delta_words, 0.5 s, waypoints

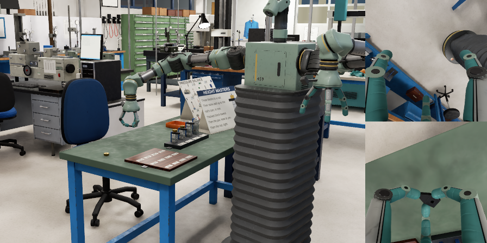R -279 536 2284, 0 100 0, 99 0 15, 26, tips 0 -21 132, 18 10 133, -19 10 132. L 486 278 1406, 0 100 0, -74 0 68, 142, tips 0 82 147, 71 -41 147, -71 -41 147. Base. Camera 582, 0 22 98, 100 -1 0

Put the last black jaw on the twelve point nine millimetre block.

R right 38 up 31 near 89 ccw 42 close 14t500501499i495498498m504499498 L right 0 tipaway 0 B500500501
